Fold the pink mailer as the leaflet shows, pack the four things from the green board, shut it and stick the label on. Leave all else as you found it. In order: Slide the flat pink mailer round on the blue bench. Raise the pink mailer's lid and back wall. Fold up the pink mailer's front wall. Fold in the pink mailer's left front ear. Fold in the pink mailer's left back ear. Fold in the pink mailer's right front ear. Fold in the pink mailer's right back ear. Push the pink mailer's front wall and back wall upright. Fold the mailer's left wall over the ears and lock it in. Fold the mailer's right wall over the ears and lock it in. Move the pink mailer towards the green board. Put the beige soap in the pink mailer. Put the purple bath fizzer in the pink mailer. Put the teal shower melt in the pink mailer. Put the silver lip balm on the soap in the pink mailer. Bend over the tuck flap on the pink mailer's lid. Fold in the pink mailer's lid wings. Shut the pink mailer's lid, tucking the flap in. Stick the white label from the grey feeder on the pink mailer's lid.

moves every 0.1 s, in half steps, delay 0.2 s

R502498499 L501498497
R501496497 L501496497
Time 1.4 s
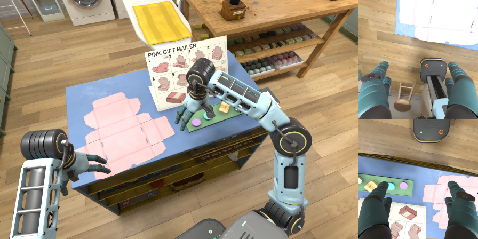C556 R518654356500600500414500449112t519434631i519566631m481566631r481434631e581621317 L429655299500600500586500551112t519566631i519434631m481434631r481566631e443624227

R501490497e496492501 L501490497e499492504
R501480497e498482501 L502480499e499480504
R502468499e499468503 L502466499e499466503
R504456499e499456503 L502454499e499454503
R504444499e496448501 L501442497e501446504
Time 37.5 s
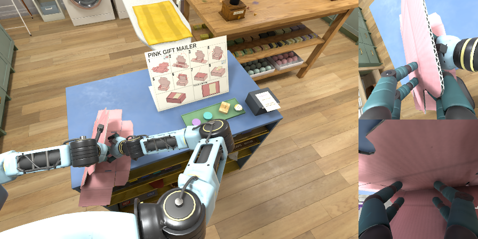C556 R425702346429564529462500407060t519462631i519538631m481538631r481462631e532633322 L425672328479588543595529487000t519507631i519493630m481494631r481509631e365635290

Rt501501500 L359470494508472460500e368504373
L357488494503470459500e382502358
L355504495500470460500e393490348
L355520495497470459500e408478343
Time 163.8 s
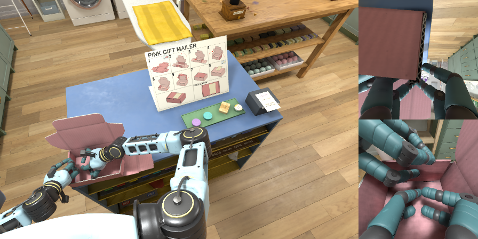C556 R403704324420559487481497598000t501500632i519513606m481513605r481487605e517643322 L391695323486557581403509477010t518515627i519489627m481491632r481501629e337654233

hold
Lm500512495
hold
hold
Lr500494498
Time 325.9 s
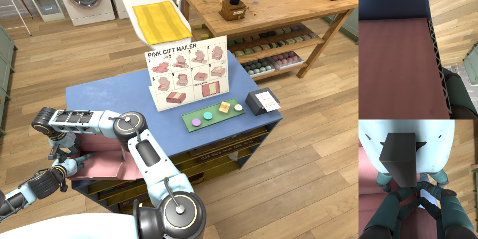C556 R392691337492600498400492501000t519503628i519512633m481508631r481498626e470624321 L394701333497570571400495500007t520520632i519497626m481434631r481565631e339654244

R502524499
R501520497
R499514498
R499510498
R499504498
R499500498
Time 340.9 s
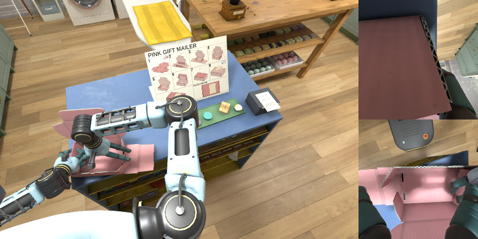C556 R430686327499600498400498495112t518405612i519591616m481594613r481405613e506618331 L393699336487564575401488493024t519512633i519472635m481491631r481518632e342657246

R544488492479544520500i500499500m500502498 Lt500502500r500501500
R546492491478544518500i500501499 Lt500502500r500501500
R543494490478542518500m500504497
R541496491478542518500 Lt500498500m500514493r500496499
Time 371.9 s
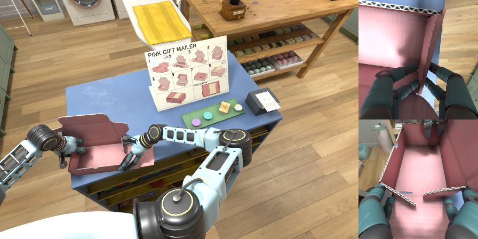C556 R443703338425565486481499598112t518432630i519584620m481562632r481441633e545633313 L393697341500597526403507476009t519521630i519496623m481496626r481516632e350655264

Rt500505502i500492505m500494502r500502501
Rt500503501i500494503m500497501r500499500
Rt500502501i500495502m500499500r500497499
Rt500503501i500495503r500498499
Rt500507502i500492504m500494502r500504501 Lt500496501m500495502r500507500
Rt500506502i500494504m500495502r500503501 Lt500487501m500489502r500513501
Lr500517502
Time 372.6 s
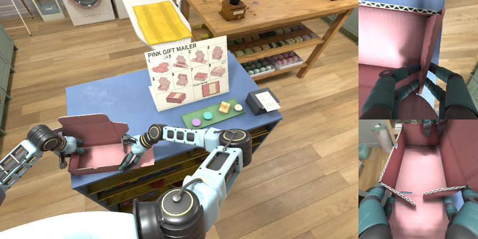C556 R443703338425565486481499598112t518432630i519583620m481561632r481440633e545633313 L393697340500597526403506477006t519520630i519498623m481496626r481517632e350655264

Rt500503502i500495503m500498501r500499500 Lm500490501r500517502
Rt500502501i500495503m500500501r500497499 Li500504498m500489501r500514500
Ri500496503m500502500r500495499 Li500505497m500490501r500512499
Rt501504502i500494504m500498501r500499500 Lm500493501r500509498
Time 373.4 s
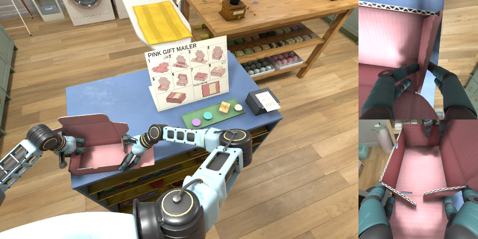C556 R444703338426565486481499598112t519433630i519584620m481562633r481441633e545633313 L393697340500597525403506476007t519519634i519496624m481477629r481544632e350655264

Rt500504501i500493503m500495501r500502500
Rt500503501i500495503m500498500r500498499
Ri500494503m500497501r500499500
Rt500505502i500494504m500496502r500502501
Rm500495502r500504501 L504500501502500499500
Rt500506502i500493504m500493502r500505501 L504498499513500502500
Rt500507503i500491505m500490502r500508502 L503496495527500506500
Ri500490505 L501492491539500510500
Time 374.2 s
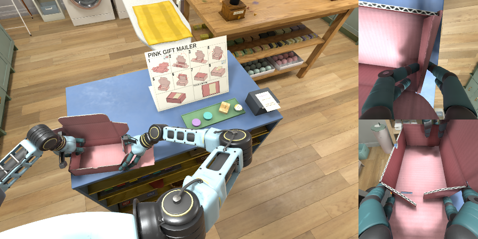C556 R444703338426565486481499598112t518433630i519584620m481562633r481441633e545633313 L393697341500597526403506476007t519519634i519496624m481477629r481544632e350655264

Rt500505502i500493504m500493502r500503501 L499490490546500512500
Rt500504501m500495501r500501500 L499488490548500512500
Rt500503501i500495503m500499501r500498500 L498488488550500511500
Ri500496502m500501500r500497499 L498488486550500511500
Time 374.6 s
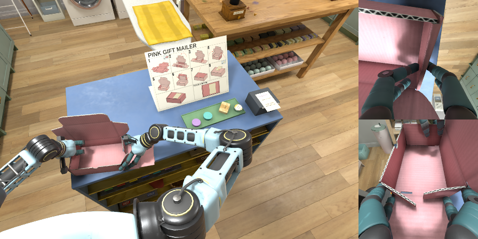C556 R444703338425565486481499598112t518432630i519583620m481561632r481441633e545633313 L392696340494589546403505477006t519516634i519495625m481477629r481544632e346656257

Rt501504502i500494503m500498501r500500501 L497490484550502511500
Rt501507503i500492505m500494502r500505502 L497490484550502511500t499493498i500508496
Rm500493502 L497492484548502512500
Rt500506502i500493504m500495502r500504501 L498494488537502509500i500509495
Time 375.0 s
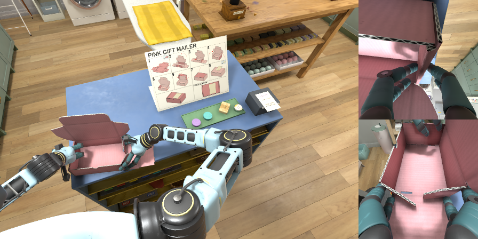C556 R444703338425565486481499598112t518432630i519583620m481561633r481441633e545633313 L392694339490575565402505479005t520514634i519493625m481477629r481544632e344657250

Rt500504502i500494504m500496501r500501500 L499496492t499495498
Rt500503501i500494503m500498500r500499499
hold
Ri500495503m499500500r500497499
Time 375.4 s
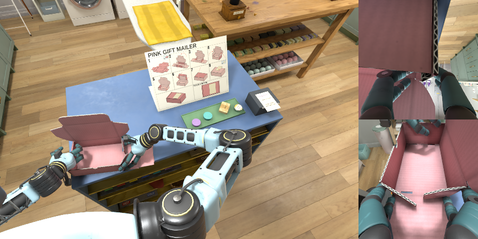C556 R443703338425565485480499598112t518432630i519584620m481561633r481441634e545633313 L392693337487562578402505480005t520514633i519493626m481477629r481544632e342658243

Rt500503501i500496502m500502499r500496498
Rt500502501i500497502m500504499r500495498 Lm500506502
Rt500503501i500496502m500502499r500496499 Lm500508501
Rr500497499 L499498498m500508501
Rr500496499 Lm500510499
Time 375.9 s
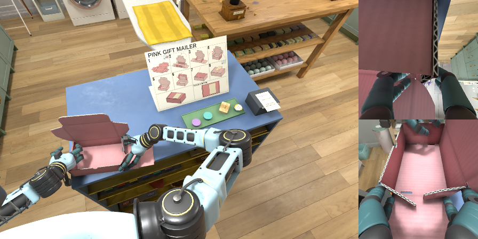C556 R443703338425565486480499598112t518432630i519583620m481561632r481440633e545633313 L392693337487561578402505480005t520514633i519493626m481477629r481544632e342658243

Rt501504502i500495503m500501501r500498500 Lm500511498
Rt501505502m500498501r500501500 Lm500511498
Ri500494503m500497501 Lm500511497
Rr500501500
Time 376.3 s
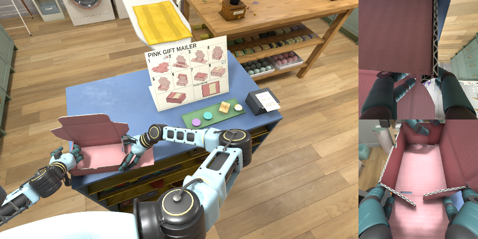C556 R443703338425565486480499598112t518432630i519583620m481561632r481440633e545633313 L392693337487561578402505480005t520514633i519493626m481488629r481544632e342658243

Rm500498500 Lm500508497
Rt500504502i500495503r500499500 Lm500512495
Rm500500501r500498500 Lm500512495
Rt500503501i500496502m500501500r500497499 Lm500512494
Rm500502500r500496499 Lm500513494
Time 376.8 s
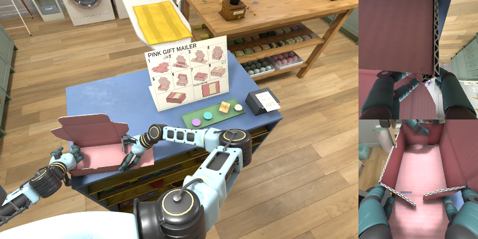C556 R443703338425565485480499598112t518432630i519583620m481561632r481440633e545633313 L392693337487561578402505481005t520514633i519493625m481495628r481544632e342658243

Rt500502501i500497502m500504499r500495498 Lm500513493
Rt500503501i500496502m500502499r500496499
Rt500506503i500493504m500497501r500502501
Ri500494504m500498501 L497500499
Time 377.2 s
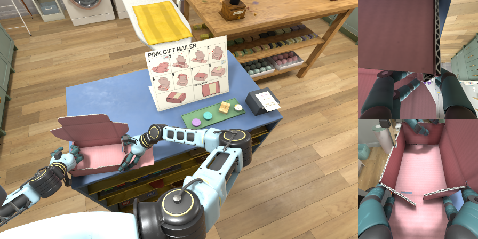C556 R443703338425565485480499598112t518432630i519583620m481561633r481441633e545633313 L392693337488561578402504481006t520515633i519493625m481497628r481544632e342658243

Rt500505502i500494503r500501500 L496504501
Rt500504501i500495503m500499500r500498499 L496508501
Rt500502501i500496503m500501500r500496499 L497510503
Ri500496502m500502499r500495498 L497512503
Rt500502501i500496502m500503499 L497512503
Ri500496502r500494498 L497512503
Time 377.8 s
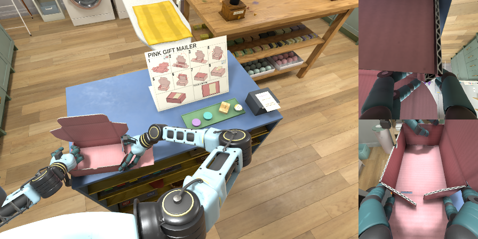C556 R443703338425565485480499598112t518432630i519584620m481561633r481441633e544633313 L392694337487561578402504481006t520515633i519494625m481498627r481544632e343658243

Rt500502500i500497502m500504498 L497512503
Rt500501500r500493498 Lm500501499
Rm500505498
Rt500503501i500496502m500502499r500495498 Lm500502499
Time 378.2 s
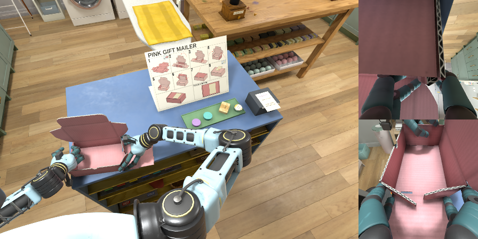C556 R443703338426565486480499598112t518432630i519583620m481562632r481440633e544633314 L392695338487561578402504481005t520516633i519495624m481498627r481544632e343659243

Rt500505502i500493504m500497501r500500501 Lm500505498
Rt500506502i500492504m500496501r500501500 Lm500507498
Ri500493504m500496502r500501501 Lm500511494
Rr500501500 Lm500514492
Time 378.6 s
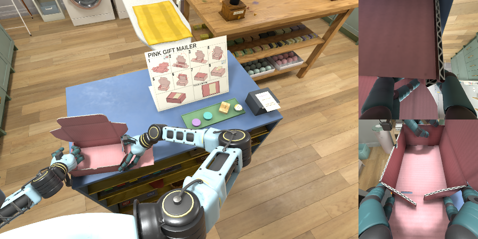C556 R443703338426565485480499598112t518433630i519583620m481562632r481441633e544633314 L392695338487561578402504481005t519515633i519495624m481496627r481544632e343659243

Rt500503501i500495503m500497501r500499500 Lm500514491
Rt500502501i500496502m500499500r500497499 Lm500514491
Rt500501501m500501500r500495499
Ri500497502m500502499r500494498 Lm500514491
Rt500503501i500496502m500500501r500497499
Rr500498499
Rm500501500r500496499
Rr500496499
Rt500506502i500493504m500495501r500502501
Rt500508503i500490506m500491502r500507502
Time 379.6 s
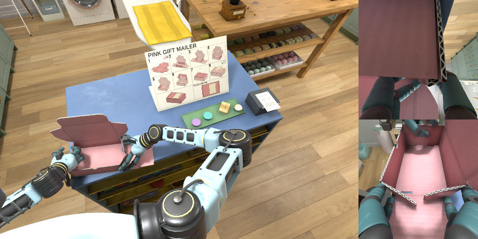C556 R443703338426565486480499598112t518433630i519583620m481562633r481441633e544633314 L392695338487561578402504481005t519516633i519495624m481498626r481544632e343659243

Rt500509503i500489506m500489503r500508502
Rr500508502
Rt500506502i500491505m500492502r500504501
Rt500504502i500493505m500496502r500499500 L495510504
Ri500494504m500498501r500498500 L495514504
Rt500503501m500499500r500497499 L496516506
Rm500501500r500496499 L496520506
Rt500505502i500492505m500497501r500499500 L496522506
L496522506
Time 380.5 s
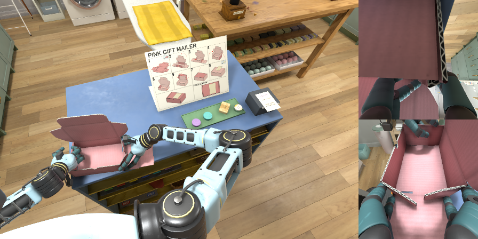C556 R443703338426565485480499598112t518433631i519584620m481562633r481441634e544633314 L392695338487561578402504481005t519516633i519496624m481499625r481544632e343659243

Rt500504501i500493504m500498500r500498499
Rt500503501m500499500r500496499
Ri500494504m500500499r500495498
Rt500502501m500501500
Rr500495498
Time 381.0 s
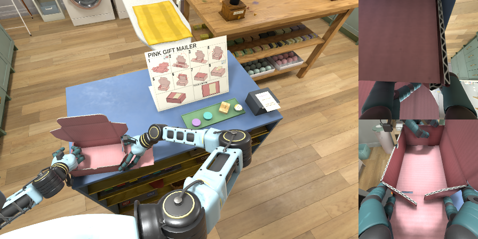C556 R443703337426565485480500598112t518434631i519584620m481562632r481442634e544633314 L392695338487561579402504481005t519517633i519496623m481499625r481544632e343659243

Ri500494504m500502500r500494498
Lt500513499i500499500m500505499
Lt500514498i500499500m500507498
Rt500502501 Lt500513498i500500501m500510497
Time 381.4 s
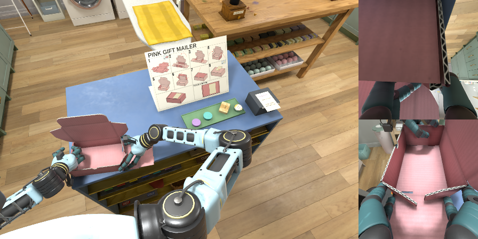C556 R443703337426565485480499598112t518434631i519585620m481563632r481442634e544633314 L392696338487561578402503481005t519517633i519496623m481499625r481544632e343659243

Lt500509499i500501500
Rm500501499r500495498 L490516501t500500501i500501500
Rt500506502i500490506m500496501r500501500 Lt500497501m500509497
Ri500491505 Lt500495501m500510496
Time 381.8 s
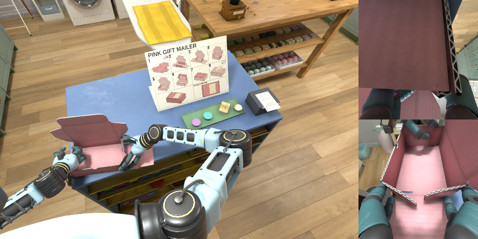C556 R443703338425565485480499598112t518433631i519584620m481562633r481441634e544633314 L393696338488560579402504481020t519532631i519496624m481501625r481544632e344659243

Rt500504501i500492504m500497501r500499500
Ri500493504m500498501r500498500
Rt500503501m500499500r500496499 Lm500510495
Rt500502501i500494504m500501500
Rr500495499 Lm500511494
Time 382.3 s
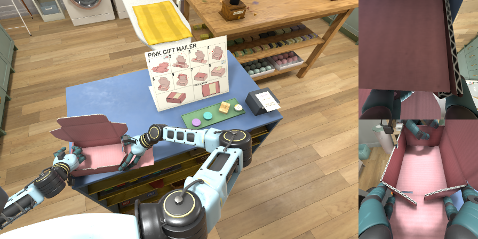C556 R443703338425565485480499598112t518434630i519584620m481562632r481441634e544633314 L393696338488560579402504482015t519527633i519496623m481502624r481544632e344659243

Rr500495498
Rt500503501r500496499
Rt500507502i500490505m500495501r500502500 Lm500510495
Rt500508502i500488506m500492502r500505501 L490514501m500509496
Rt500505502i500491505m500495502r500502501 L492508501
Rt500504502i500493504m500496501r500499500 L494504500m500509497
Rt500503502i500494504m500498501r500498500 L496500499m500508497
Rt500503501m500499500r500497499 L495496497m500508498
Rm500501500r500496499 L494494496m500507497
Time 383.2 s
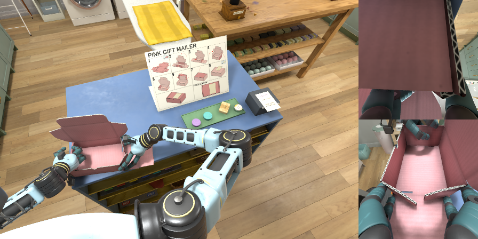C556 R443703338425565485480499598112t518434631i519583620m481562633r481442634e544633314 L393696338488560579402504481015t519527633i519496623m481502624r481544632e344660243

Rt500503501i500495503r500495498 L492492496m500505497
Ri500494504r500497499 L488494496m500503496e489488499
Rt501507503i500490506m500495502r500503501 L488496496m500500497
Rt501510503i500488506m500491502r500507502 Lm500497498
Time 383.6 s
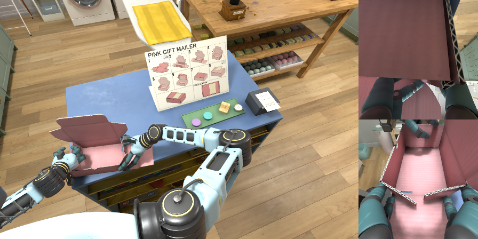C556 R443703338425565485480499598112t518433630i519583621m481561633r481441634e544633313 L393695338488561578402505481018t519527633i519494625m481504625r481544632e343659243

Rt500509503i500490506m500492502 Li500504498
Rt500506502i500492504m500494501r500504501 Lm500500498
Rt500505502i500493504m500496501r500501500
Rt500504502i500494504m500498501r500499500
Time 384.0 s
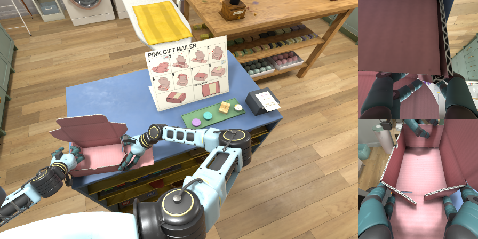C556 R443703338425565485480499598112t518434631i519583621m481561633r481442634e544633313 L392695338488561578402505481021t519527633i519490626m481500623r481544632e342658243

Rt500503501m500499500r500497499
Ri500495503m500501500r500496499 Li500513494m500504501
Li500514492m500507500
Rt500504502i500493504m500499501r500498500 Lm500507500
Rt500508503i500489506m500493502r500505501 Lm500507500
Rm500492502
Rt500506501i500492504m500494501r500503500 Lm500504499
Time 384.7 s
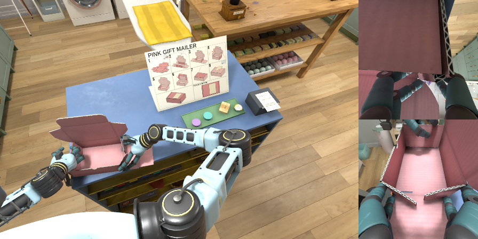C556 R443703338425565485480499598112t518433631i519583621m481561633r481441634e544633314 L392694338488561578402505481018t519527633i519493625m481503625r481544632e342658243

Rt500504501i500493504m500496501r500500499 Lm500503497
Ri500494503m500498500r500498499
Rt500503501m500499500r500497499
Ri500495503m500501500r500496499
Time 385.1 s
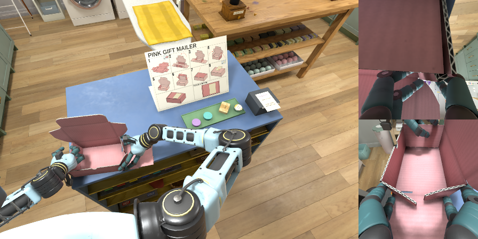C556 R443703338425565485480499598112t518433630i519583620m481561633r481441633e544633314 L392694338488561579402505481017t519527633i519494625m481503625r481544632e342658243

Rt500503501r500496499
Rm500502499r500495499
Rt500502501m500503499
hold
Ri500496503
Lt500484498i500505501m500498499
Rt500505502i500494504m500499500r500499499 Lt500481498i500513492m500497499
